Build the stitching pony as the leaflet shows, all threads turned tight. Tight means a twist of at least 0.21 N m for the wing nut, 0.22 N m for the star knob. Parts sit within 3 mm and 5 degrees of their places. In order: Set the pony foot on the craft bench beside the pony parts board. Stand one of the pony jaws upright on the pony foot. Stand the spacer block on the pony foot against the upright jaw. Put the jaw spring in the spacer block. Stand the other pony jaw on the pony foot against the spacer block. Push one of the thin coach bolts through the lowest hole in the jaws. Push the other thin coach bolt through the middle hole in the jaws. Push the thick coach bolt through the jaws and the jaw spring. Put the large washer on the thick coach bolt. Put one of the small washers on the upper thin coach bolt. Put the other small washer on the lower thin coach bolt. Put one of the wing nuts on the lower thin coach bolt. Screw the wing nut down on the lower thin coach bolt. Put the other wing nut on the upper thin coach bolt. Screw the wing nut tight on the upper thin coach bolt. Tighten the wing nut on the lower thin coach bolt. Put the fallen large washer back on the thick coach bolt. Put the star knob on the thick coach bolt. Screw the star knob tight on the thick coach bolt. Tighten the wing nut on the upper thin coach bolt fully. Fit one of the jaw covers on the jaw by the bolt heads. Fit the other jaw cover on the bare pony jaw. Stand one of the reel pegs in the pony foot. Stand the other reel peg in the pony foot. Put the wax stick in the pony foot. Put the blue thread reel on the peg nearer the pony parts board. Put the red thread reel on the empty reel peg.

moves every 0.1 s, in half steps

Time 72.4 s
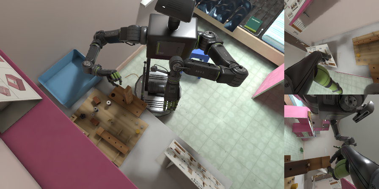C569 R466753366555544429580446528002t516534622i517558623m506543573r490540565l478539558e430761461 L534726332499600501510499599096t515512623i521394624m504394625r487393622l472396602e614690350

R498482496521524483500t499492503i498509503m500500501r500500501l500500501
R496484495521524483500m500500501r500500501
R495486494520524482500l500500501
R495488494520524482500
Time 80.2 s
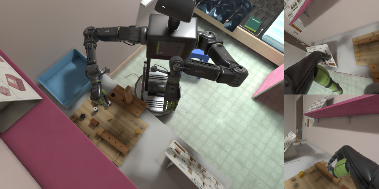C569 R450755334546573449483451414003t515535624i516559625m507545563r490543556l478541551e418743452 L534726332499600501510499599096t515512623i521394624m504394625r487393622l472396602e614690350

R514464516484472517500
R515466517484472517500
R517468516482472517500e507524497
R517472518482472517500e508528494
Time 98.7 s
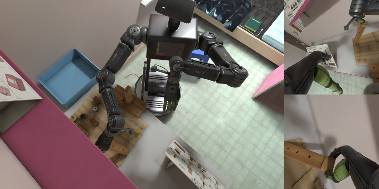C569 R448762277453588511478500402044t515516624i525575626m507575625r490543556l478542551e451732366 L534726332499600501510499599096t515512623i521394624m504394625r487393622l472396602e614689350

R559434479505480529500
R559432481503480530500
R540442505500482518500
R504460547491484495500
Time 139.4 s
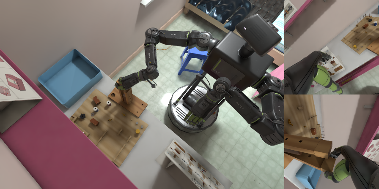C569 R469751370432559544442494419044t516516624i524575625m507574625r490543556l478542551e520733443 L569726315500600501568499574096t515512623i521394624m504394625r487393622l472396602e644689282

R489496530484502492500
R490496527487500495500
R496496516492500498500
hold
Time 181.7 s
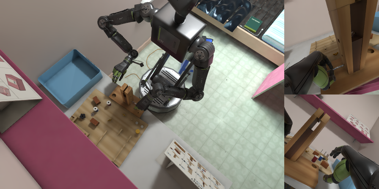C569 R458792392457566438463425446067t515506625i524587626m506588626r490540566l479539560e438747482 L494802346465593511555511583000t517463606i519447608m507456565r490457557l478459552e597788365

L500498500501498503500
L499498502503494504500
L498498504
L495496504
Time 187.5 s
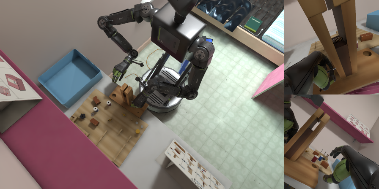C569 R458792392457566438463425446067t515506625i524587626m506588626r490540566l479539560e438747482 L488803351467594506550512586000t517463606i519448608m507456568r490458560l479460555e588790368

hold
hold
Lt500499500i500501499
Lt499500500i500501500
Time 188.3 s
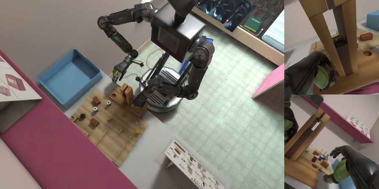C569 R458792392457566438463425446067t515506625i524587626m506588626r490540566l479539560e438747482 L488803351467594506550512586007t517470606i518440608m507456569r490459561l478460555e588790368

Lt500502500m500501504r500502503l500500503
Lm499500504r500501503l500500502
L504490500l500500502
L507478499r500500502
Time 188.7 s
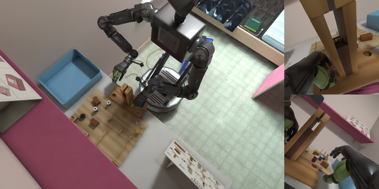C569 R458792392457566438463425446067t515506625i524587626m506588626r490540566l479539560e438747482 L488801351467594506550512586009t517470606i518436608m506456573r490460564l478460558e588790368

L510470498m500500501
L512470499
L510478498l501501501
hold
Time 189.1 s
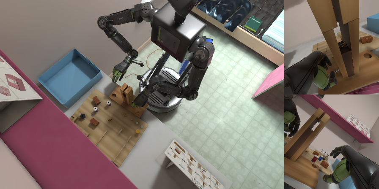C569 R458792392457566438463425446067t515506625i524587626m506588626r490540566l479539560e438747482 L490796350467594506550512586009t517470606i518436608m506457574r490460565l479461559e587789367

hold
hold
L505500498506500506500
L509504496514502512500
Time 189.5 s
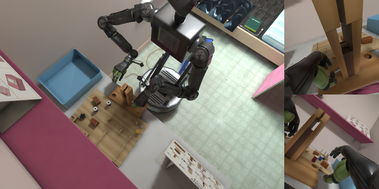C569 R458792392457566438463425446067t515506625i524587626m506588626r490540566l479539560e438747482 L490797350465593509550510586009t517470606i518436608m506457574r490460566l479461560e588789367

L513508493519502515500
L516512491523502517500
L517514489524502519500
L517512489524502519500
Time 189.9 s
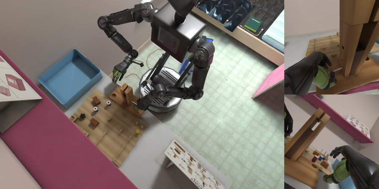C569 R458792392457566438463425446067t515506625i524587626m506588626r490540566l479539560e438747482 L493800348454585525551502586009t517470606i518436608m506457574r490460566l479461560e597790368

L514508491519502515500
L509504496513502509500
L504502497508500506500
hold
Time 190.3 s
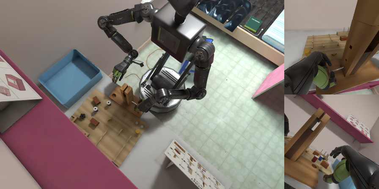C569 R458792392457566438463425446067t515506625i524587626m506588626r490540566l479539560e438747482 L494801347448579533551498586009t517470606i518436608m506457574r490460566l479461560e602790369

L502498501
hold
hold
hold
L495508504498500499500
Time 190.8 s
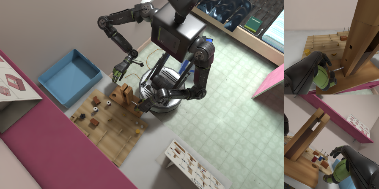C569 R458792392457566438463425446067t515506625i524587626m506588626r490540566l479539560e438747482 L494801347448579533551498586009t517470606i518436608m506457574r490460566l479461560e602790369

L491516509
L488518510
L491514509
L495508504
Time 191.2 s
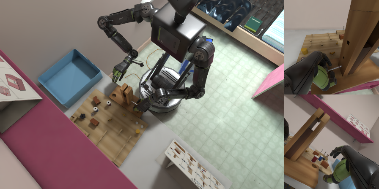C569 R458792392457566438463425446067t515506625i524587626m506588626r490540566l479539560e438747482 L491805349448579532551498586009t517470606i518436608m506457574r490460566l479461560e600791371

hold
hold
Lt500495500i500506499
hold
hold
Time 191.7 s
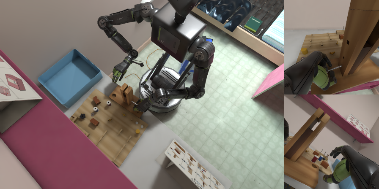C569 R458792392457566438463425446067t515506625i524587626m506588626r490540566l479539560e438747482 L491805349448579532551498586003t517467606i518440608m506457573r490460566l479461560e600791371

Li500505500
Li500505500
Lt500503500
Lt500504500i500505500
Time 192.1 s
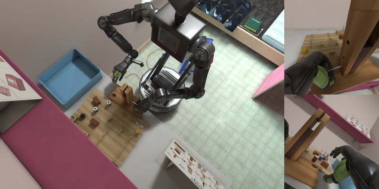C569 R458792392457566438463425446067t515506625i524587626m506588626r490540566l479539560e438747482 L491805349448579532551498586000t517465606i519445608m506457573r490460566l479461560e600791371

Lt501500500i500501500
Lt501496498i501502498m500500499r500499499l500499498
Lt501495498i501502498m500500497r500500497l500500497
Lt500496498i500503498m500500497
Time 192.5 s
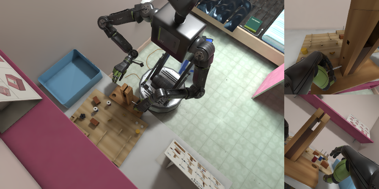C569 R458792392457566438463425446067t515506625i524587626m506588626r490540566l479539560e438747482 L491805349449579532551498586000t518464605i520447607m506457572r490460564l479461558e600791371

Lm500500497r500500497l501500497
Lt500498500i500502500m500500497r500500497
Lm500500497l500499498
Lm500500497r500499498l500499498
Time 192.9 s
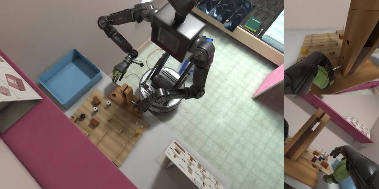C569 R458792392457566438463425446067t515506625i524587626m506588626r490540566l479539560e438747482 L491805349448579532551498586000t518463605i519447607m506457568r491460561l479461555e600791371

Lt500497500i501503499
Lt500497499m500499498r499499498l500499498
L502496501r499499498
L502494501i500504498
L500492500t500497499m500500499r500499499
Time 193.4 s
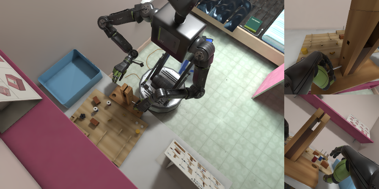C569 R458792392457566438463425446067t515506625i524587626m506588626r490540566l479539560e438747482 L491804349449579532551498586000t518463606i520447608m506456565r490459558l478459553e600791371

L501490498r500499499
L501490498
Lt500498499i500502498m500500501r500500501
Lm500500502l500500501
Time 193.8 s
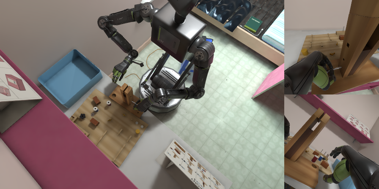C569 R458792392457566438463425446067t515506625i524587626m506588626r490540566l479539560e438747482 L491803349448579532551498586000t518463606i519448608m506456565r490458558l479459553e599791370

Lr500500502l500501502
Lm500500502
L502496501
L501494498
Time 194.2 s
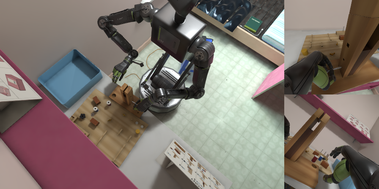C569 R458792392457566438463425446067t515506625i524587626m506588626r490540566l479539560e438747482 L491803349448579532551498586000t518463606i519447607m506456567r490458560l478460554e599791370

L501492498
hold
hold
hold
L496498503
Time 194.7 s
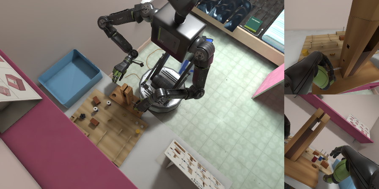C569 R458792392457566438463425446067t515506625i524587626m506588626r490540566l479539560e438747482 L491802348448579532551498586000t518463606i519447607m506456567r490458560l478460554e599791370

L492498507
L491498509
L491498509
L491498509
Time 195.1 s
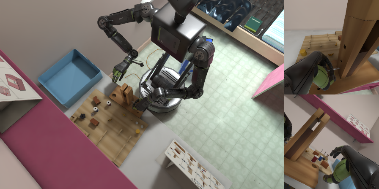C569 R458792392457566438463425446067t515506625i524587626m506588626r490540566l479539560e438747482 L489802350449579532551498586000t518463606i519447607m506456567r490458560l478460554e597791371

L492496507
L494496506
hold
hold
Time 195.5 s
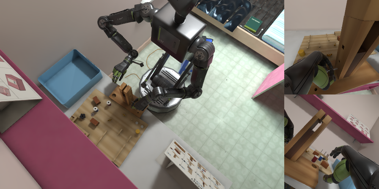C569 R458792392457566438463425446067t515506625i524587626m506588626r490540566l479539560e438747482 L487802351448579532551498586000t518463606i519447607m506456567r490458560l478460554e595791371

hold
Li500503499r500501501
Lt500499500i500501500
Lt500501500i500499500r500499500
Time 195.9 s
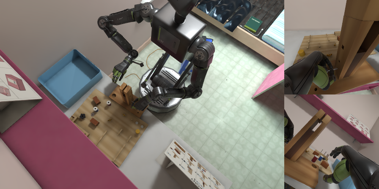C569 R458792392457566438463425446067t515506625i524587626m506588626r490540566l479539560e438747482 L487802351448579532551498586000t518463606i519447608m506456567r490459560l478460555e595791371

Lt500503500i500497500r500499499
Lt500505500i499495499
Lt500509500i499489500m500500502r500501501l500500501
Lt500506501i499490500m500501503r500502503l501501502
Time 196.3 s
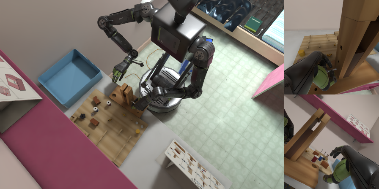C569 R458792392457566438463425446067t515506625i524587626m506588626r490540566l479539560e438747482 L487802351448579532551498586005t517468606i518441607m506456568r490458560l478460555e595791371

Lm500501504r500501505l501501503
Lm500500504
L513494493m500500503r500500502l500500502
L527488483m500500502r500500502l500500502e526490482
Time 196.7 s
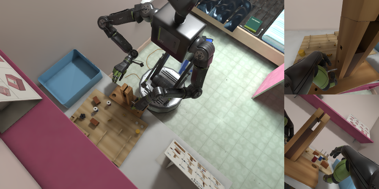C569 R458792392457566438463425446067t515506625i524587626m506588626r490540566l479539560e438747482 L488802350449579532551498586011t518472607i518435608m506456573r490459564l479461558e596791371

L541490483499502502500
L546500491499506502500m500500501
L533510506502508501500
L511514522502506501500
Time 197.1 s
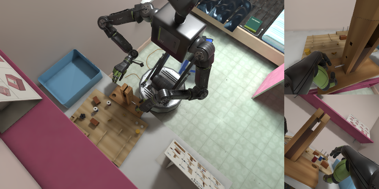C569 R458792392457566438463425446067t515506625i524587626m506588626r490540566l479539560e438747482 L496802348449579534554499584011t517472607i518434608m506457574r490459566l479461559e605789368

L491510525500504500500
L481502522
L476498519
L473498520
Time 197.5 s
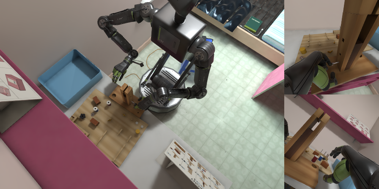C569 R458792392457566438463425446067t515506625i524587626m506588626r490540566l479539560e438747482 L492803353450579535555499583011t517472607i518434608m506457574r490459566l479461559e602791371

L473498520
L480498516
L487498511
hold
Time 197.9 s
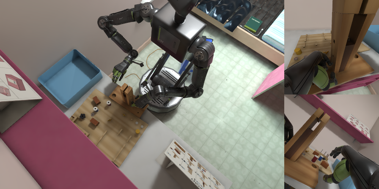C569 R458792392457566438463425446067t515506625i524587626m506588626r490540566l479539560e438747482 L488804356450579535555499583011t517472607i518435607m506457574r490459566l479461559e597792373

L501498503
hold
Li499500501
hold
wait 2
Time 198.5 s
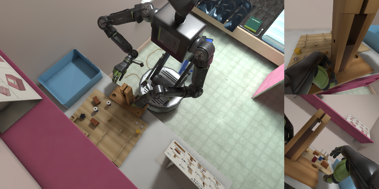C569 R458792392457566438463425446067t515506625i524587626m506588626r490540566l479539560e438747482 L487803357450579535555498583011t517472607i517435608m506457574r490459566l479461559e597792373

hold
L499498502
hold
hold
Li500499500
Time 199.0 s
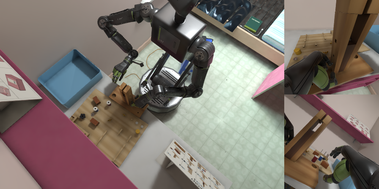C569 R458792392457566438463425446067t515506625i524587626m506588626r490540566l479539560e438747482 L487803357450579535555498583011t517472607i517435608m506457574r490459566l479461559e597792373

hold
R502494501 L505496498t500499499i500501499
R502480501502500501500 L520486488t500497499i500503499m500500499r500500499l500500499
R503466499503502499500 L535468478496502500500t500496498i501505498m500500497r500500497l501500497
R504462500500500500500 L534438475485506499500t500496499
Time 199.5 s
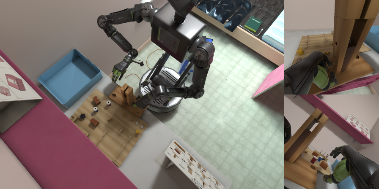C569 R458789392457566439463425445067t515506625i524587626m506588626r490540566l479539560e437745483 L491800354450579534556499583008t517469606i518437607m507457573r490459565l479461558e600791370

R504468502 L524412477477508497500t500501500i500500501m500500501r500500501l500500501
R501482503497500501500 L517402477473508495500t500499500i500501500m500500501r500500501l500499501
L518402475473508495500t500501501i500500501m500500502r500500502l500500502
L520402472475508496500t500498499i500503499m500500499r500500499l500500499e484456437
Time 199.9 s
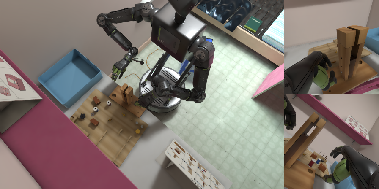C569 R458785392457566438463424446067t515506625i524587626m506588626r490540566l479539560e437744484 L495781348454586522561513578005t517468606i518439607m507457573r490460565l479461558e598785359

L523404469478508495500t500500501i500499501m500500501r500500501l500500501
L524404468478508495500l500500501
R502498501 L523406469477508497500t500501501
L521406468475508496500
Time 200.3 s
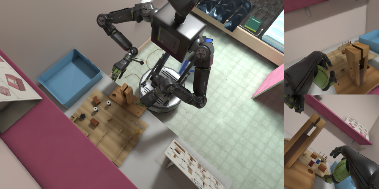C569 R458785392457565438463424446067t515506625i524587626m506588626r490540566l479539560e437744484 L500761341457590509566524571006t517468606i518438608m507457574r490460566l479461559e594774347

L521406466475508496500
L522406464473508495500
L523408465473508495500
L524408468472508494500
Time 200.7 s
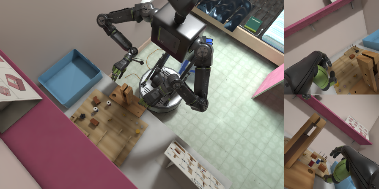C569 R458785392457565438463424446067t515506625i524587626m506588626r490540566l479539560e437744484 L504740333461592493571535561006t517468606i518438608m507457574r490460566l479461559e592761337

L524416472472508494500
L519432481475508496500
L516452491481506497500
L511476497489504499500
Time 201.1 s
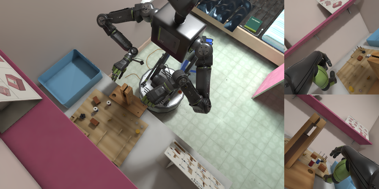C569 R458785392457565438463424446067t515506625i524587626m506588626r490540566l479539560e437744484 L509726327463591479576542550006t517468606i518438608m507457574r490460566l479461559e591750331

L504492500
hold
hold
B500500499
B501500492
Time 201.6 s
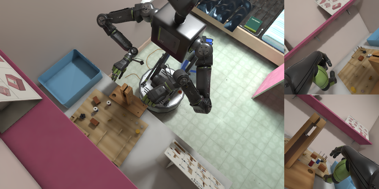C569 R458785392456565438463424446067t515506625i524587626m506588626r490540566l479539560e437744484 L509725327463590478576543548006t517468606i518438608m507457574r490460566l479461559e592750331

B503501480
B505501467
B507501455
B509502444
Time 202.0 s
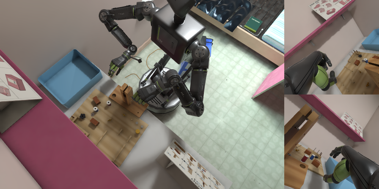C569 R451785401450565444457424451067t515506625i524587626m506588626r490540566l479539560e439744494 L494725331461590482581543540006t517468606i518438608m507457574r490460566l479461559e580750327

B511502435
B512502429
B512502426
B512502424
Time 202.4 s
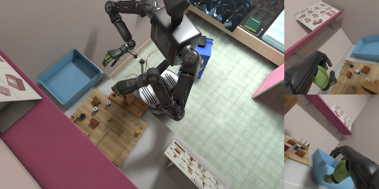C569 R440785421439565456447424461067t515506625i524587626m506588626r490540566l479539560e449744513 L467725344458590491588543521006t517468606i518438608m507457574r490460566l479461559e551750321

B511502426
B511502429
B510501435
B509501444
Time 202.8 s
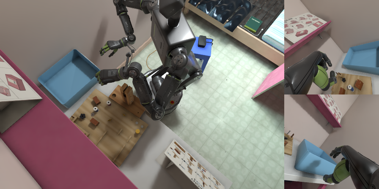C569 R435785443431565469441424473067t515506625i524587626m506588626r490540566l479539560e462744532 L445725361457590500590543503006t517468606i518438608m507457574r490460566l479461559e521750322

B507501455
B505501466
B503501479
hold
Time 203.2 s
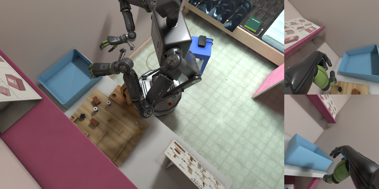C569 R434785452429565475438424478067t515506625i524587626m506588626r490540566l479539560e470744540 L437725370457590503590543495006t517468606i518438608m507457574r490460566l479461559e507750325

hold
hold
hold
hold
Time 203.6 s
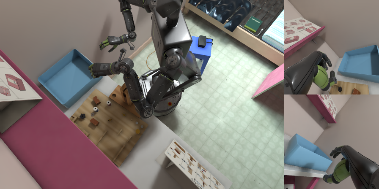C569 R434785452429565475438424478067t515506625i524587626m506588626r490540566l479539560e470744540 L437725370457590503590543495006t517468606i518438608m507457574r490460566l479461559e507750325

L492512485492504499500
L479528466482508498500
L469538448476510499500
L461542437472510500500
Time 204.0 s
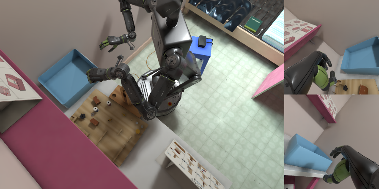C569 R434785452429565475438424478067t515506625i524587626m506588626r490540566l479539560e470744540 L432732361458590493590541484006t517468606i518438608m507457574r490460566l479461559e511751322

L457546431470512500500
L454546429470512500500
L456546429472510502500
L457546431472510502500
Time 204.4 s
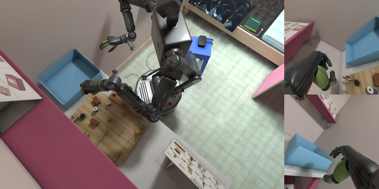C569 R434785452429565475438424478067t515506625i524587626m506588626r490540566l479539560e470744540 L421742345456587477588536468006t517468606i518438608m507457574r490460566l479461559e518752319

L457548433472512502500
L457550433472512502500
L459554435472512504500
L461558437472512504500
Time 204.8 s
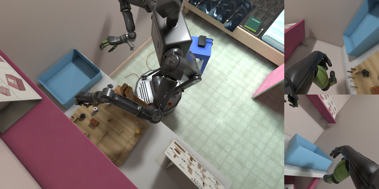C569 R434785452429565475438424478067t515506625i524587626m506588626r490540566l479539560e470744540 L411754330452580464584528453006t517468606i518438608m507457574r490460566l479461559e520752318

L462560439472512502500
L464564442470512502500
L465568446470512504500
L467572446470514504500
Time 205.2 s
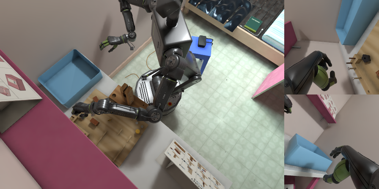C569 R434785452429565475438424478067t515506625i524587626m506588626r490540566l479539560e470744540 L403768317447570452578518441006t517468606i518438608m507457574r490460566l479461559e520754319

L471576449470514504500
L474578453470514504500
L476580459470514502500
L481578462470514502500
